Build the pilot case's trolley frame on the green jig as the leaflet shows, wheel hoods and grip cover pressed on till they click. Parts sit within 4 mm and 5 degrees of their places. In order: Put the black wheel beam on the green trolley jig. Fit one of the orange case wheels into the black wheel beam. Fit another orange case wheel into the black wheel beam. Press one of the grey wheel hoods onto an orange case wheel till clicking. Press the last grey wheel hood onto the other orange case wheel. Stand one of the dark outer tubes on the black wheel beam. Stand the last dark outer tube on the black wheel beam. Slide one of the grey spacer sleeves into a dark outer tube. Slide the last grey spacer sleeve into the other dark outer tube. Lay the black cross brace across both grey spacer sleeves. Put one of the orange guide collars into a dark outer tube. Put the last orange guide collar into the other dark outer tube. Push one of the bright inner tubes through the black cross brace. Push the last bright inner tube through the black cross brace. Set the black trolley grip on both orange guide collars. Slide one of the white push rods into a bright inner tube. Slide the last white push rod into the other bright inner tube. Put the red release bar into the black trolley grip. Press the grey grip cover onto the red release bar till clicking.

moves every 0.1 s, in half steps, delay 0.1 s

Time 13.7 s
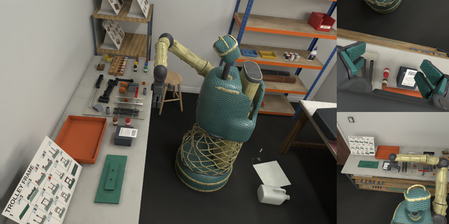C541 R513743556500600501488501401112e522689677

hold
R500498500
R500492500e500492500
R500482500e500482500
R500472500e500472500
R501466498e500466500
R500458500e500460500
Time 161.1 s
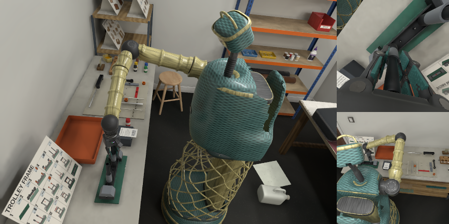C541 R453768463501600501412501452027e466663573

hold
R503500499
hold
hold
R500500500500500500519
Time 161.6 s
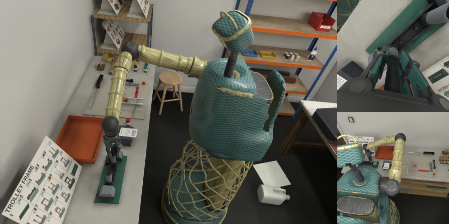C541 R453769463501600500412501452027e466664573

hold
hold
hold
R500488500500500500504
R500470500
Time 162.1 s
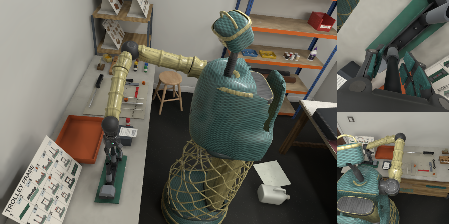C541 R453769463501600500412501452049e466663573

R500444500500500500507
R500420500
R498406499500500500506
R497406501
R500422500
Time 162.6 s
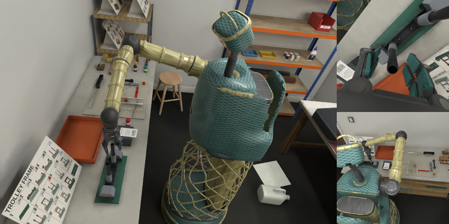C541 R453753463500600500412501452063e469654576

R500446500501500498503
R498468499
hold
R500498500
hold
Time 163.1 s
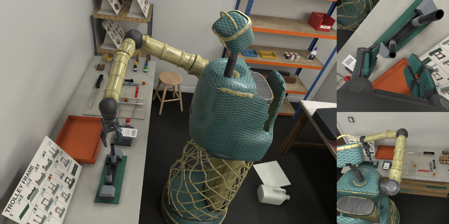C541 R453739463501600500412501452066e471648577

hold
R500488512500504500500
R499476528500508500500
R497478560499514502500
R497488586500522500500
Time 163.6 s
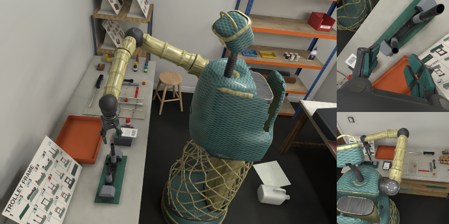C541 R452736469501600500410501457066e473645584

R493500603500526500500
R493508607500528500500
R493512607501528498500
R494514606501528498500
R494516606501528498500e534508588
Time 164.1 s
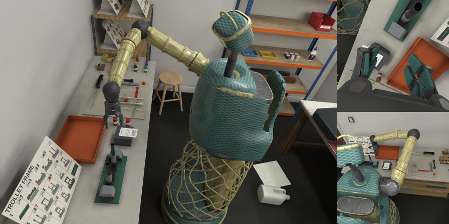C541 R450738498501600500402500482066e480643610

R495518604503528499503e536508588
R494518606503528499500e540506585
R494516606501528498500e543508585
R494516606500526500500e547510582
R494518606502526501500e549512579
